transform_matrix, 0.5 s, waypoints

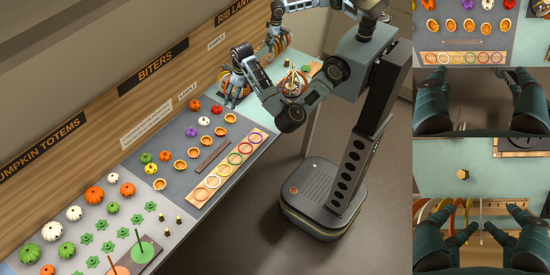R 563 -159 145, 0 0 -100, -1 100 0, 87, tips 19 -52 131, 19 51 131, -19 12 131, -19 -13 131. L 338 458 339, 0 0 -100, 0 -100 0, 112, tips 19 66 131, 19 -66 131, -19 -66 131, -19 66 131. Base. Camera -385 1499 1514, 44 -50 -75, -76 -64 -2
right matrix: -1.000 -0.011 -0.003 0.563 -0.011 1.000 0.000 -0.159 0.003 0.000 -1.000 0.145; gripper: 0.087; thumb: 0.019 -0.052 0.131; index: 0.019 0.051 0.131; middle: -0.019 0.012 0.131; ring: -0.019 -0.013 0.131
left matrix: 1.000 -0.001 0.003 0.338 -0.001 -1.000 -0.004 0.458 0.003 0.004 -1.000 0.339; gripper: 0.112; thumb: 0.019 0.066 0.131; index: 0.019 -0.066 0.131; middle: -0.019 -0.066 0.131; ring: -0.019 0.066 0.131
base: 0.000 0.000 0.000

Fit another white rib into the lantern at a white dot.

right matrix: -1.000 -0.014 0.001 0.562 -0.014 1.000 0.001 -0.159 -0.001 0.001 -1.000 0.134
left matrix: 1.000 -0.001 0.002 0.338 -0.001 -1.000 -0.003 0.458 0.002 0.003 -1.000 0.339
